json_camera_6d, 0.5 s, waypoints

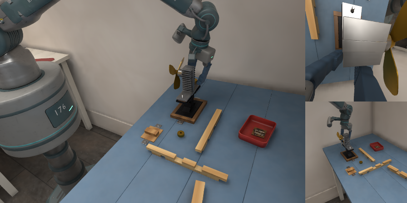R 161 -102 822, -5 70 71, -72 -52 46, 34. Base. Camera 1340, -12 -81 -58
{"arm": {"position": [0.161, -0.102, 0.822], "rotation": [-0.692, 0.490, -0.530, -0.720, -0.518, 0.462], "gripper": 0.034}, "base": [0.000, 0.000, 0.000]}

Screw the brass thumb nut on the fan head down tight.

{"arm": {"position": [0.158, -0.096, 0.810], "rotation": [0.324, 0.558, -0.764, -0.938, 0.084, -0.336], "gripper": 0.034}, "base": [0.000, 0.000, 0.000]}
